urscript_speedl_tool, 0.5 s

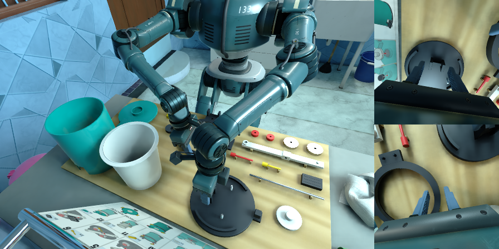R -25 542 425, 21 97 -11, -43 -1 -90, 36. L 20 518 265, 0 100 0, 44 0 90, 58. Base. Camera 583, -6 70 72, 100 9 0

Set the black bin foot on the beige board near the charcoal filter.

speedl(in_tool([-0.007, 0.000, 0.023, 0.00, 0.00, 0.00]), a=5) # right
rq_move(255) # right
speedl(in_tool([0.001, 0.000, 0.050, 0.00, 0.00, 0.00]), a=5) # left
rq_move(119) # left
set_base([0.000, 0.000, 0.000])
